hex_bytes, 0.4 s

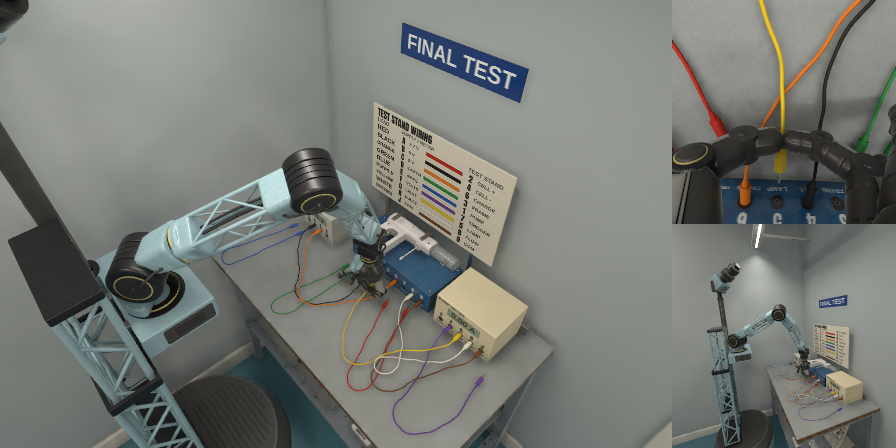R 61 1292 1007, -1 100 6, -68 -5 73, 0, tips 0 -12 159, 30 110 169, 0 8 161, -30 110 169. Camera 1326, -3 69 72, 100 4 0

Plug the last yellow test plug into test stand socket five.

6AA7F57F68768147FFFFF800800800800800800800800800800800800
